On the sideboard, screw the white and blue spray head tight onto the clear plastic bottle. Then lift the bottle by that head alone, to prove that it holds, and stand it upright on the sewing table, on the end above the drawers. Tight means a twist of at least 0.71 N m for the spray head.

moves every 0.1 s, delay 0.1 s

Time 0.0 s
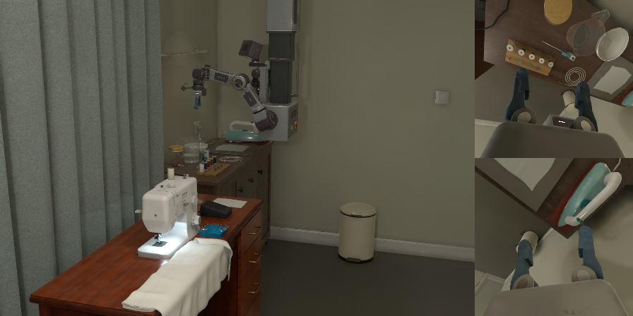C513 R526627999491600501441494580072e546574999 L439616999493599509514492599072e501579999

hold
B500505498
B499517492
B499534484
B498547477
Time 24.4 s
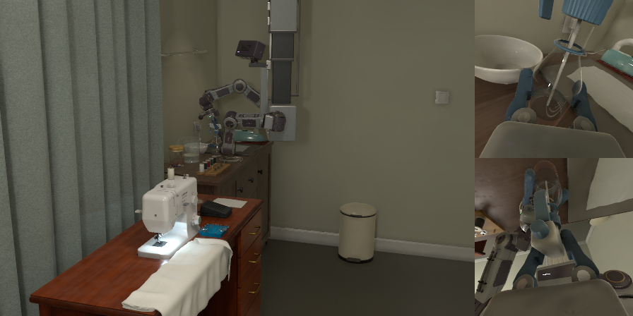C513 R466659999541590490525500597021e500594999 L462686999447507585585500553062e487634999

R500507500
R500507500
R500507500
R500507500
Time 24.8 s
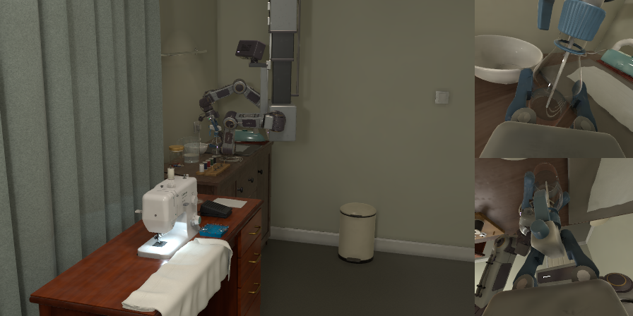C513 R466662999541590490525500597021e500594999 L462686999447507585585500553062e487634999

R500500500
hold
hold
hold
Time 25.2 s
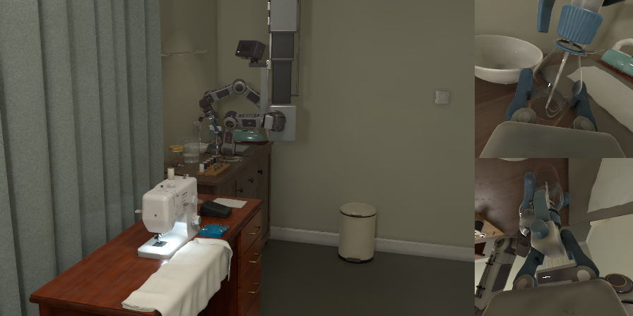C513 R466662999541590490525500597021e500595999 L462686999447507585585500553062e487634999

hold
hold
hold
R500500500500507500500
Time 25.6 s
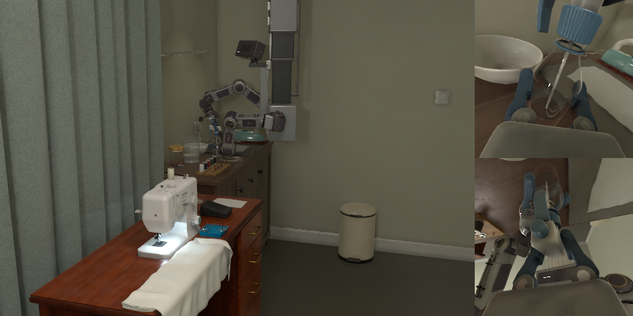C513 R466662999541590490525500597021e500595999 L462686999447507585585500553062e487634999

R500501499500515500500
R499501499500522500500
R499502499500524500500
R499502499500525500500
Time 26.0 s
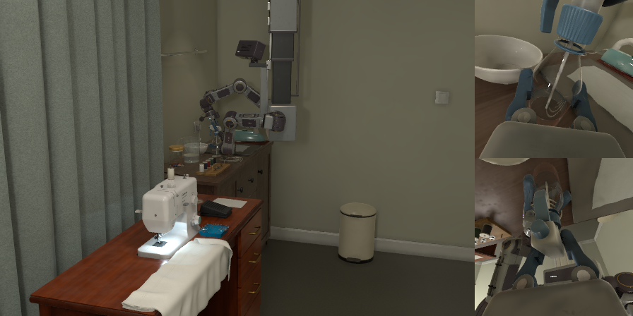C513 R466662999539590484538500593021e501593999 L462686999448507585585500553062e487633999

R499502499500525500500
R500501499500525500500
R499501499501525500500
R499501499501525500500
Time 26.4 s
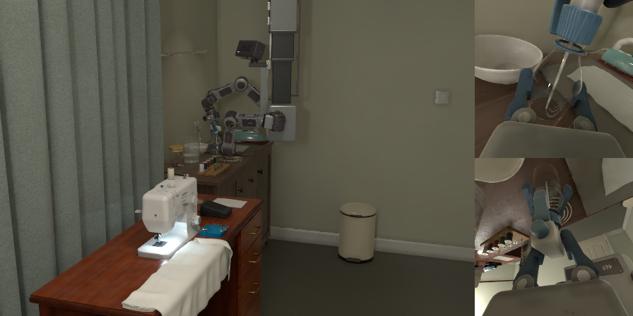C513 R466662999533590473563500578021e504590999 L462686999448508585585500552062e487633999

R499501499500525500500
R499501499500525500500
R499502499500525500500
R499502499500525499500
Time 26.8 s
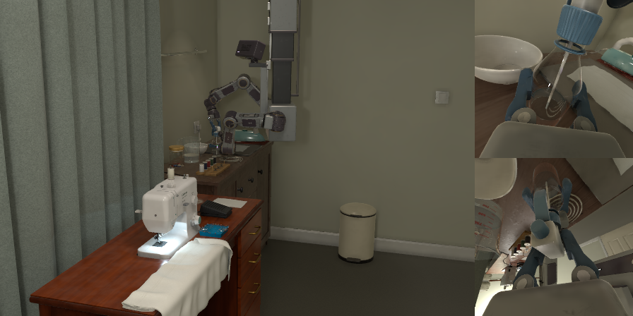C513 R465662999523590464583501556021e507586999 L462686999448508585585501552062e487633999

R499501500500525499500
R500501500500525499500
R500501500500525499500
R500502500500525499500
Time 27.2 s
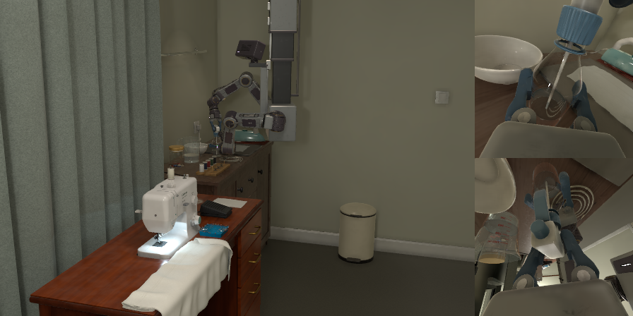C513 R465662999512590459596501529021e511583999 L462686999448507585585501552062e487633999

R500502500500525499500
R500501500500525499500
R500502500500525499500
R500502501500524499500
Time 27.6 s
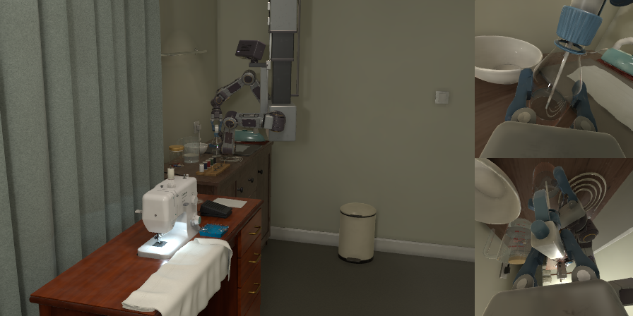C513 R464662999499590457600501500021e516580999 L462686999448507585585501552062e487633999

R500502501500524499500
R500501501500525499500
R500501501500525499500
R501502501500525498500
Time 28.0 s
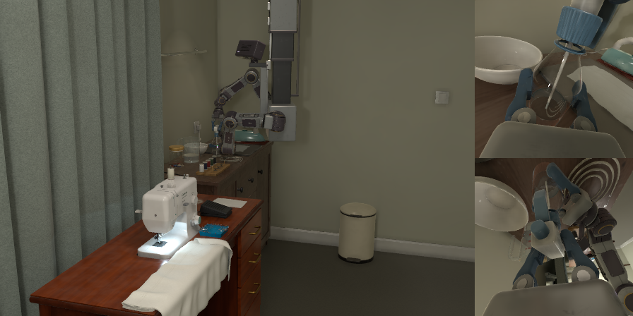C513 R464662999486590459596501471021e520578999 L462686999448507585585501552062e487633999

R501502501500525498500
R501502501500525498500
R501502501500525498500
R501502501500525498500
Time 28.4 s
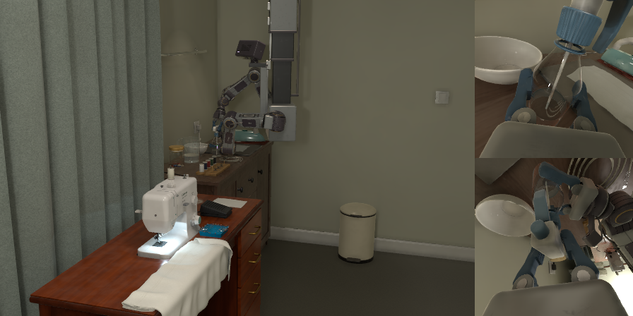C513 R463662999475590465583501444021e524576999 L462686999448507585585501552062e487634999

R502502501500525498500
R502502501500525498500
R502502501500524498500
R502502501500524498500
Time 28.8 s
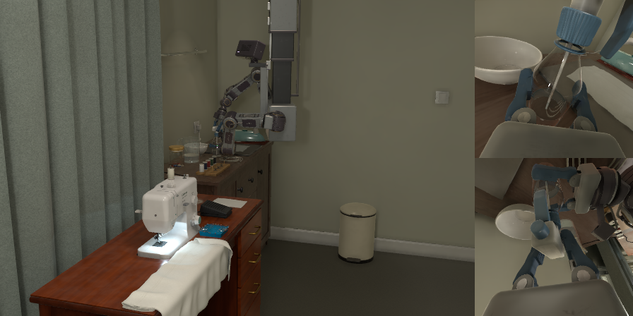C513 R462662999465590473563501422021e529575999 L462686999448506585585501552062e487634999

R502502501500525498500e510499490
R503502501500525498500e510499494
R503502501499525498500e507495510
R503502501499525499500e503494518
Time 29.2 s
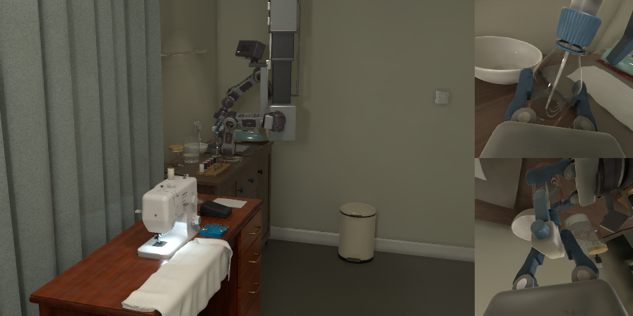C513 R462662999459590484538501407021e532575999 L462686999448506585585501552062e487634999

R503502501499525499500e500495518
R503502500499525498500
R503503500499525498500e499501499
R503502500499525498500
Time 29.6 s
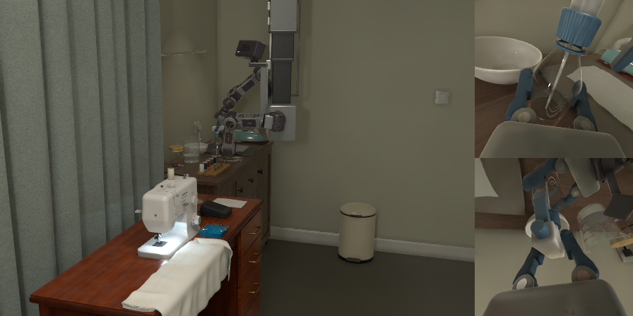C513 R462662999456590497509501400021e533573999 L462686999448506585585501552062e487634999

R503502500499524499500
R503502500499524499500
R503502500499524499500
R503502500499520499500
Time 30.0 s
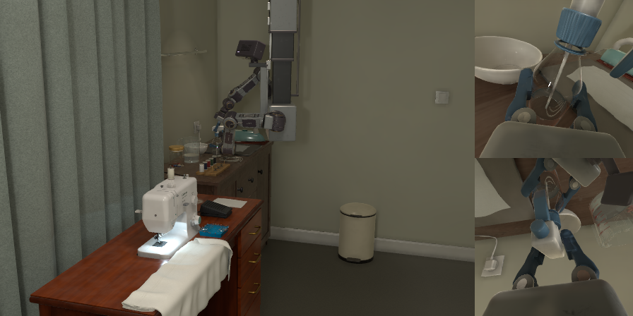C513 R462662999457590509480501402021e534574999 L462686999448506585585501552062e487634999

R503502499499515499500
R503502499499511499500e496501501
R502502499499509499500
R502502499499508499500
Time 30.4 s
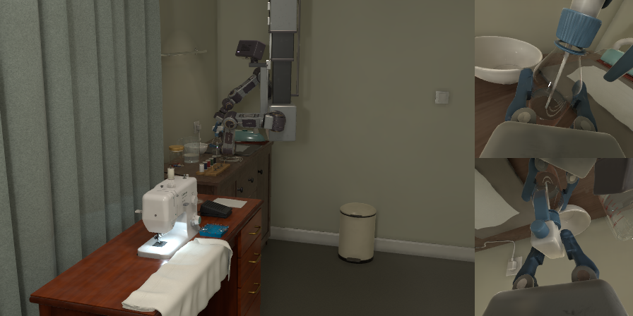C513 R462662999460590518460500408021e533575999 L462686999448506585585501552062e487634999

R502502499499508499500
R503502499499508499500
R503502499499508499500e496501502
R503502499499508499500
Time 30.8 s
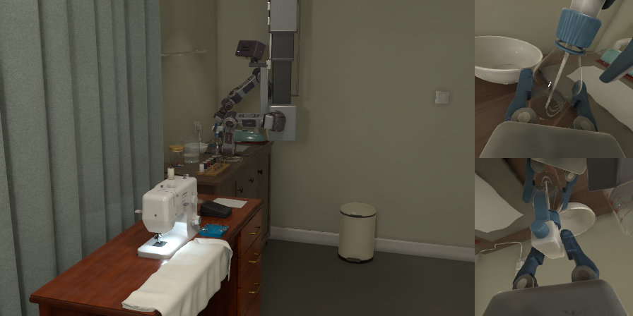C513 R462662999462590522451500413021e532576999 L462686999448506585585501552062e487634999

R502502499499508499500
R502502499499508499500
R502502499499508499500e495501503
hold
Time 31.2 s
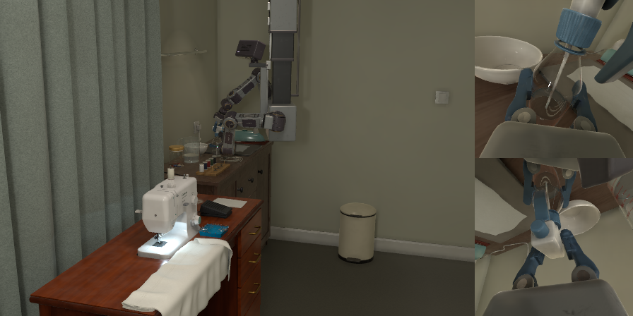C513 R463662999464590525443500418021e531576999 L462686999448506585585501552062e487634999

R502502498499503499500
hold
hold
R502502498499501499500
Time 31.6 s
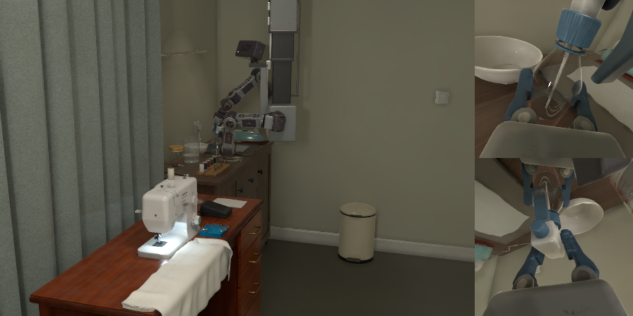C513 R463662999465590527439500421021e530576999 L462686999448506585585501552062e487634999

R503502499499506499500
R503502499499513499500e492502502
R503502499499518499500
R503502499499521499500e486504503
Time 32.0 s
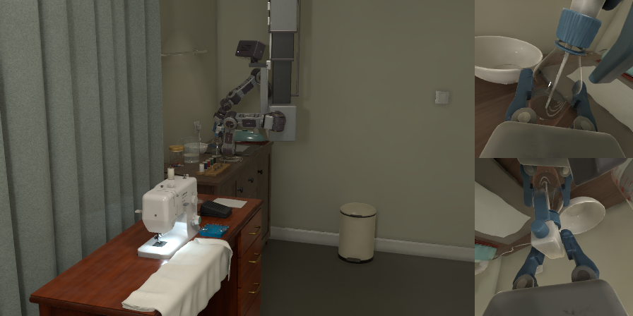C513 R463662999467590529434500425021e529577999 L462686999448506585585501552062e487634999

R503502499499521499500
R503501499499521499500e485505504
R503502499498521499500
R503502499498521499500
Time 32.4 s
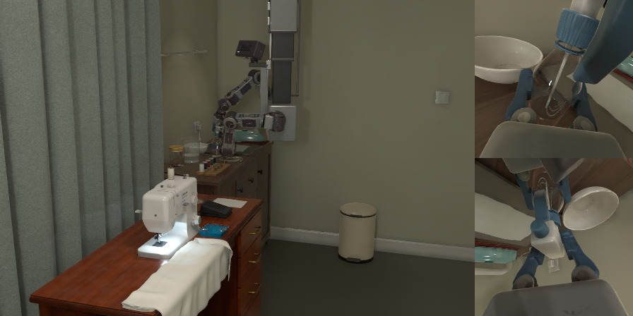C513 R463662999475590536418500443021e525578999 L462686999448506585585500553062e487634999

R503501499499522499500e486507502
R503501499499522499500
R503502499499520499500
R502502499499518499500
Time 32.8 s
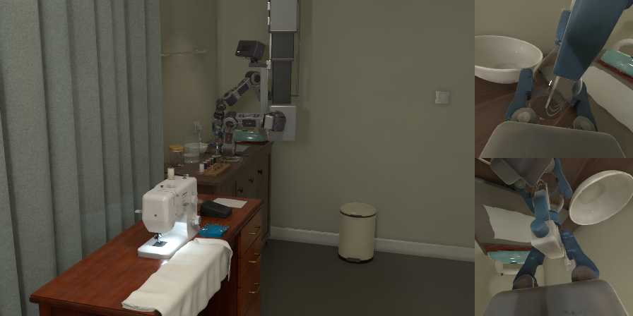C513 R464662999485590541406499466021e521581999 L462686999448506585585500553062e487634999

R502501499499517499500
R502501499499517499500
R503502499499517499500
R503502498499517499500
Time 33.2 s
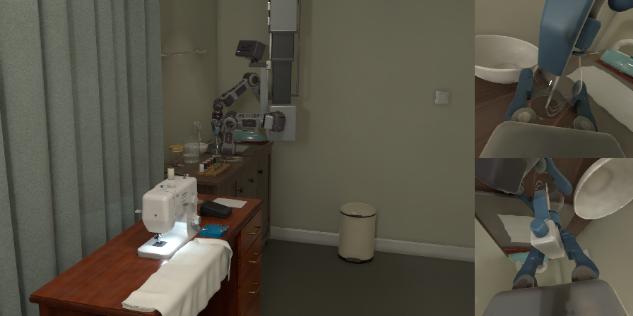C513 R464662999494590543401499486021e518583999 L462686999448507585585500552062e487634999

R502501498499518500500
R502501498499518499500
R502502499499519500500
R502501499500518500500
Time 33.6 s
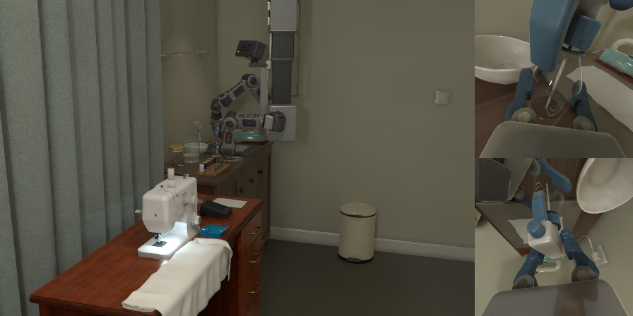C513 R464662999502590543400500505021e515585999 L462686999449507586586500551062e487634999

R502501499500516500500
R502501499500513500500
R501501499499510500500
R501501499499509500500
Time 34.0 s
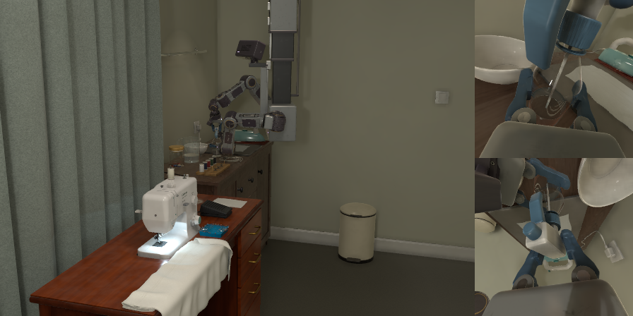C513 R465662999508590542402500520022e513586999 L462686999450507586586500550062e487633999

R501502499499509500500
R501501499499509500500
hold
hold
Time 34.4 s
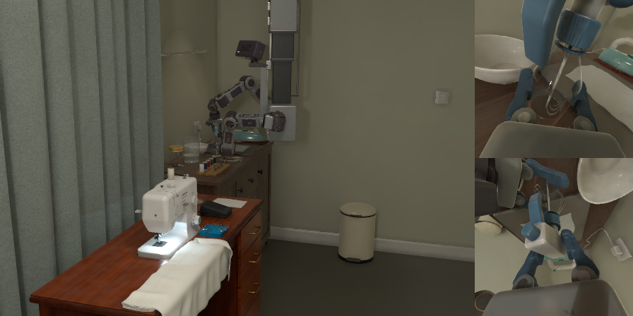C513 R465662999511590542404500527022e512587999 L462686999450507586587500550061e487633999

hold
R501501499499507500500
R501501499499510500500
R501501499499513500500
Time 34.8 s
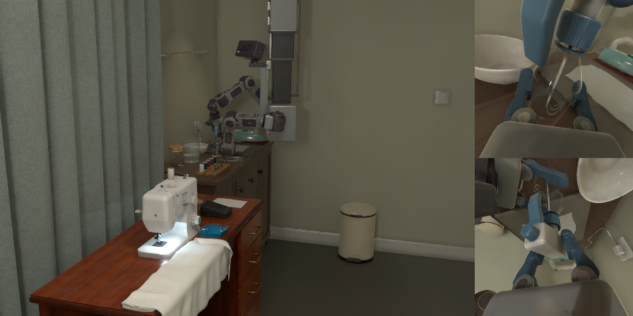C513 R465662999512590541404500529022e512587999 L462686999450507586587500550061e487633999

R501502499500513500500
hold
R501502499500507500500
hold
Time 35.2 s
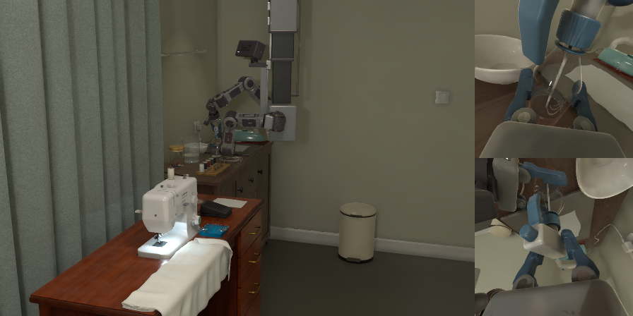C513 R465662999516590540407500538023e511588999 L462686999451507587587500550061e487633999

hold
L500500500500500500500
hold
hold
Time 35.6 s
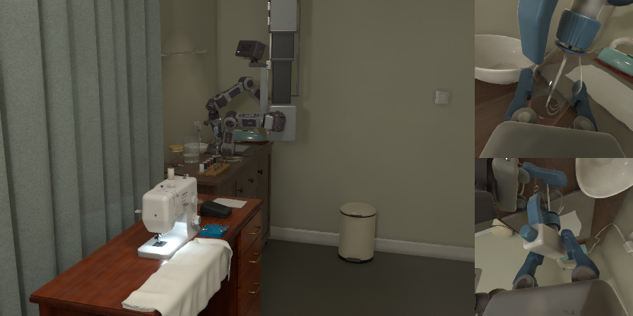C513 R465662999516590540408500539023e510588999 L462686999451507587587500549061e487633999

hold
L499500500500498500511
hold
hold
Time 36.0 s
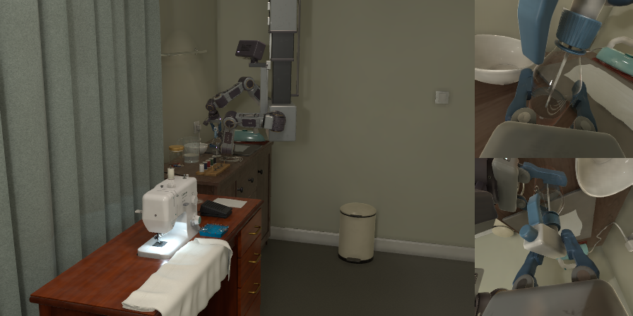C513 R465662999517590539409499541023e510589999 L462686999452507588588500548063e487633999

hold
hold
L502499496500498500500
L503497492500496500500
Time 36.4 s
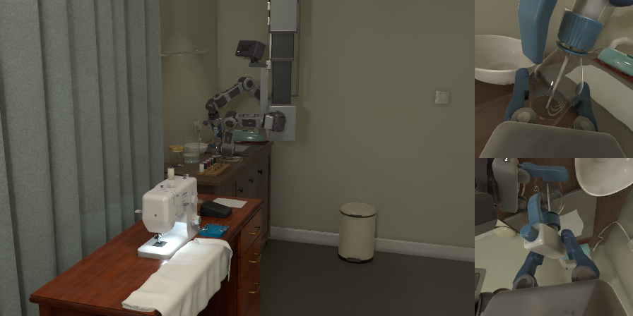C513 R465662999518590539409500542023e510589999 L462686999451507587587500549072e487633999

L503496491500496500500
Re493504505
Re489507507
L502499497
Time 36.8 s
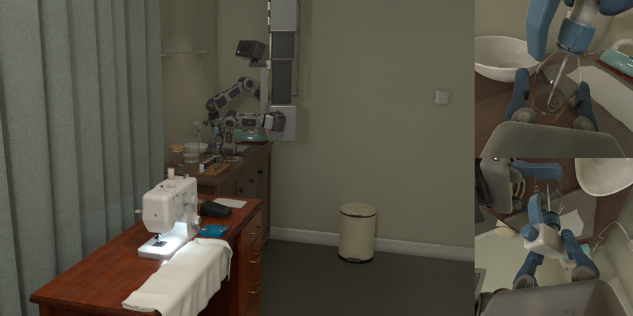C513 R465662999518590539409500542023e510589999 L463685999448507585585500553072e487632999

R501501500e492506505 L507494487
R501499499 L512486473499499499500
R500493499 L511477460497497497500
R500484499500499500500 L506469452496495496500
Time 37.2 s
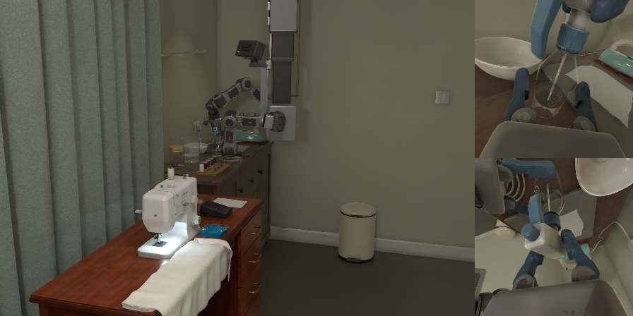C513 R465662999517590539409499542022e507591999 L465683999447507585585500553072e487630999

R499474500500495500500 L500463447495492494500e510441466
R499470501500488500500 L495459443494491493500e522429467
R499470503500478500500e519484499 L492458440493489491500
R499473505500468500500 L489459438492488491500
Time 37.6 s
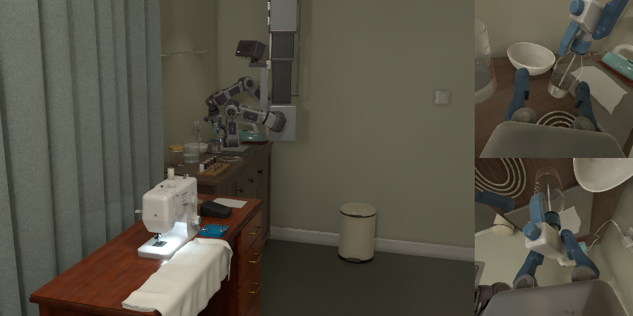C513 R465655999515591540407500537022e511588999 L466671999442516580580498559072e490612999

R498477506500460500500 L487462437492487490500
R498480507500456500500 L485465435491487490500
R498483508500454500500 L482469432491486489500
R498485508500454500500 L480472430491485489500e563458499
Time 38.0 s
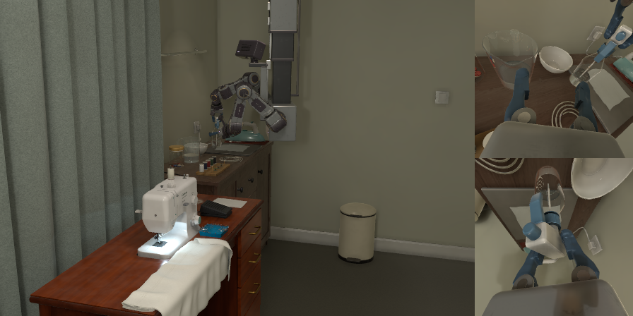C513 R465647999497591542400500494022e519581999 L462658999434530569571496570072e508587999

R498486508500454500500 L477477429490484489500
R498487508500454500500e520487540 L474481429490483490500
R498488508500454500500e513492550 L471487428490482490500
R499488508500454500500e506498558 L470492429490482490500
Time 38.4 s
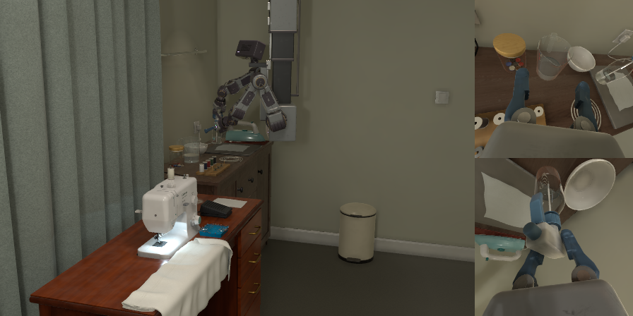C513 R464642999475591535418500442022e528574999 L455650999428545553558496582072e526575999

R499488508500454500500e503504562 L470497434490483491500
R499488509500454500500e501511563 L473500443491485492500
R499489510500454500500e499518562 L480502458494489494500
R500490510500455500500e497523559 L487501473496493497500
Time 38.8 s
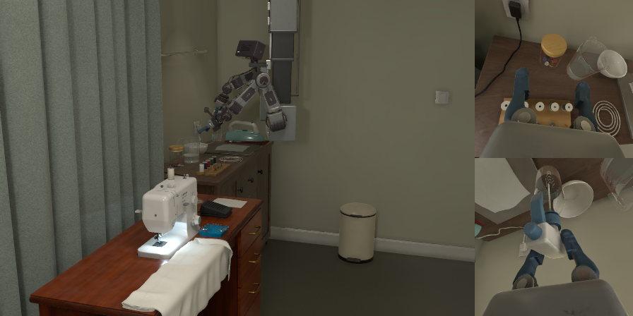C513 R464638999461591516461500408022e530574999 L445648999426558533541500591072e528574999

R500491509500457500500e495527553 L493501486
R500492508500461500500e494527544
R500494507500471500500e497521530 L499500499499499500500
R500496504500480500500e500512518
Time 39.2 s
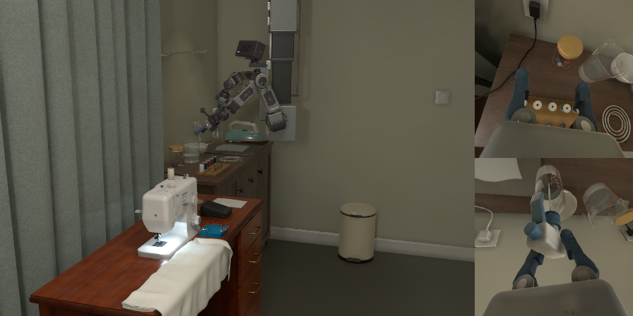C513 R464635999458591495512500401021e528583999 L441648999426561527536502593072e526575999

R500498502 L500500500
hold
R500500500500499500500
hold
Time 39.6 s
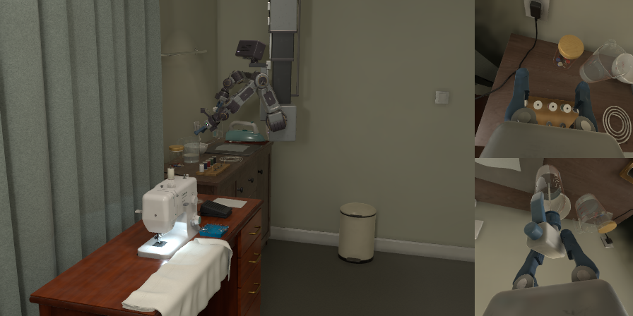C513 R464634999460591488530500405021e528586999 L441648999426561526535503594072e526575999

hold
hold
B501504502
B502509505
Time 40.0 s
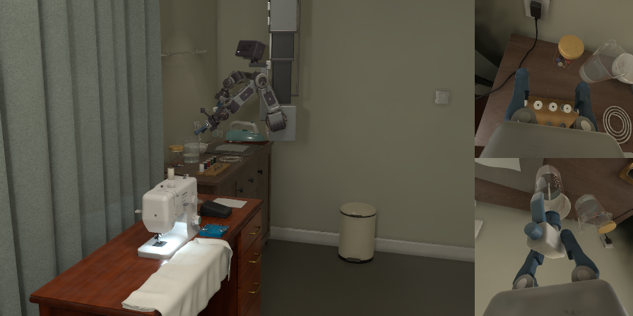C513 R464634999460591487530500405021e528586999 L441648999426561526535503594072e526575999

B503516509
B504522512
B506529516
B507535519
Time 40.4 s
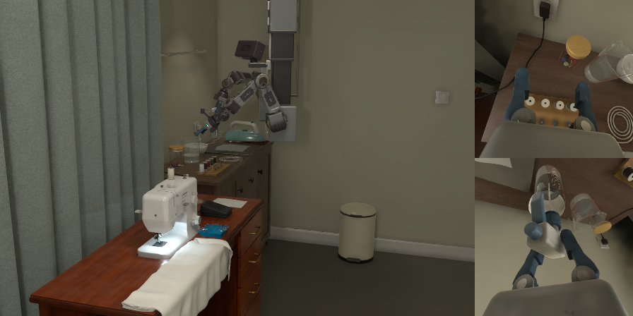C513 R462634999460591486532500405021e525586999 L441648999425561525533503594072e526575999

B508541522
B509546525
B510551528
B511555530
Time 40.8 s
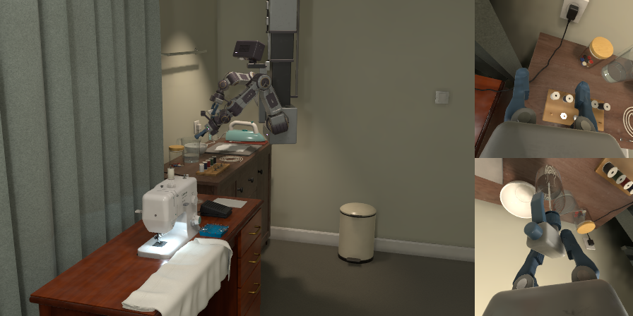C513 R456634999461591484538500407021e517586999 L443648985424561520527503596072e528575988

B511559532
B512563535
B512567537
B513570538
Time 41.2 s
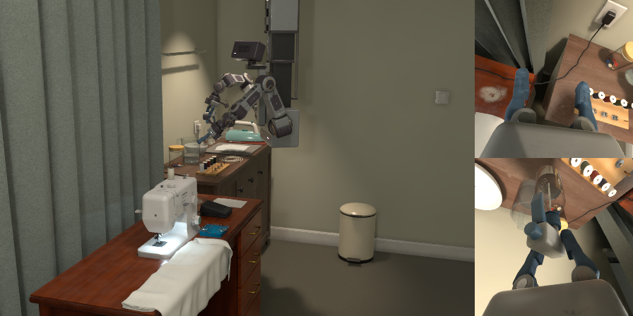C513 R451634999463591481546500411021e506586999 L448648950422561513518502598072e532575961

B513572539
B513574540
B513575541
B513576541
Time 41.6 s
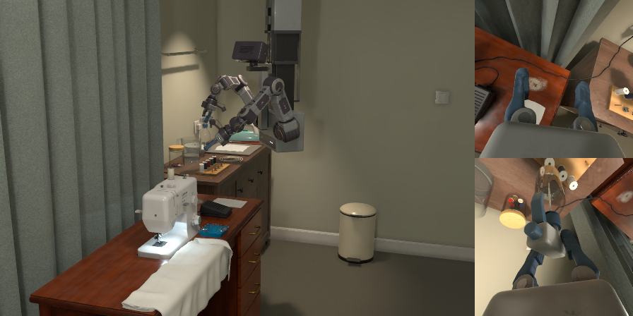C513 R449634999465591476556500417021e498586999 L458648907421561504507503600072e541575928

B513576541
B513575541
B513574541
B513572540
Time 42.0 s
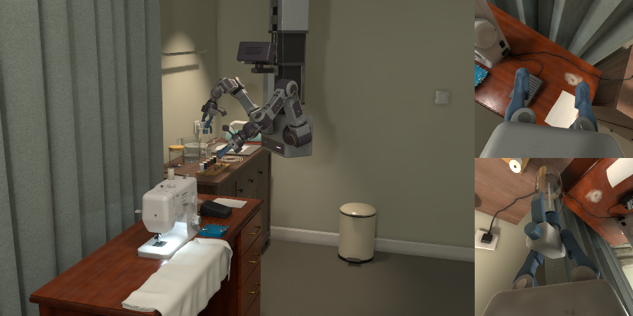C513 R452634973468591472566500424021e493586999 L474648865421561494495503600072e554575895

B513570538
B513567537
B512564535
B511560533
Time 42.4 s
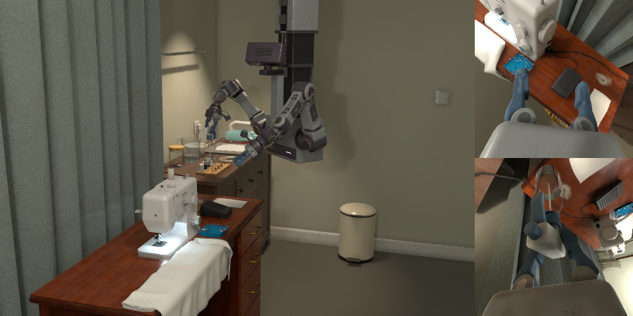C513 R460634931471591469574500432021e493586999 L494648827422561486484503599072e569575866

B510556530
B510551528
B509546525
B508541523
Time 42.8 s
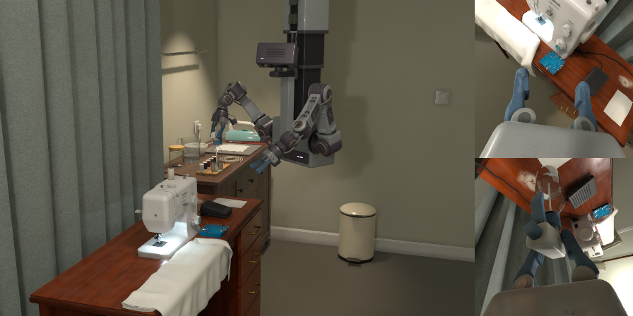C513 R469634899474591467579500439021e496586974 L513648798424561479475503597072e585575844

B507535519
B506529516
B505523513
B503517509
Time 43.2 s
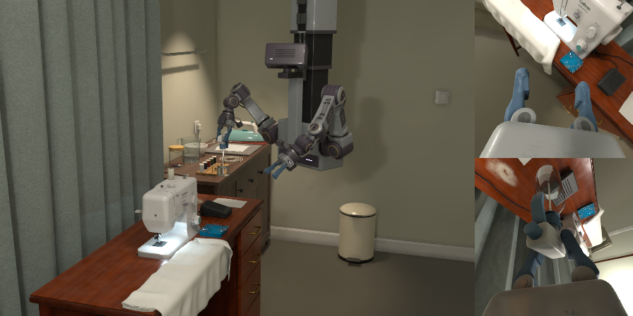C513 R477634879476591465583500444021e499586955 L526648780425561474469503595072e595575830

B502510505
hold
hold
hold
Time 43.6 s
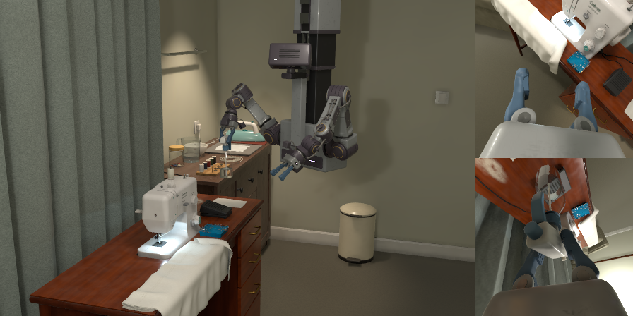C513 R480634872477591465584500445021e500586949 L531648775426561473468503595072e599575826

hold
hold
hold
R498508499
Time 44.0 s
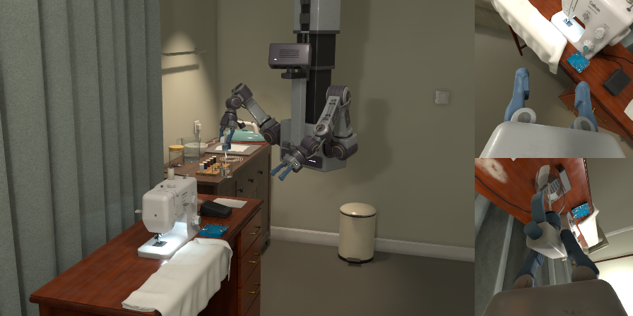C513 R479634873477591465584500445021e500586949 L531648775426561473468503595072e599575826

R497518498500500501500
R494534498501500502500
R492545497501500503500
R492554497
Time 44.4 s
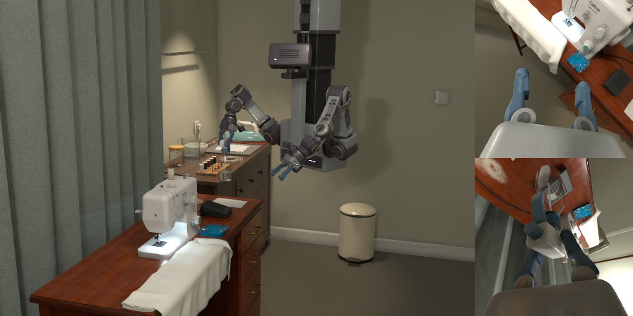C513 R478639872476590465584501445021e498587948 L531648775426561473468503595072e599575826

R494556498501500502500
R497554499
R500550500
R500541500
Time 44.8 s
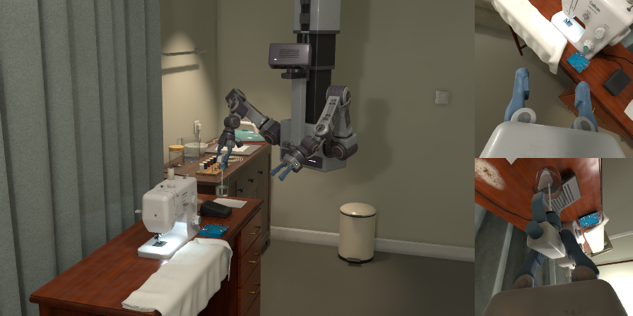C513 R476658871474590466584504445021e492593945 L531648775426561473468503595072e599575826

R500531501
R500518501
hold
R500502500
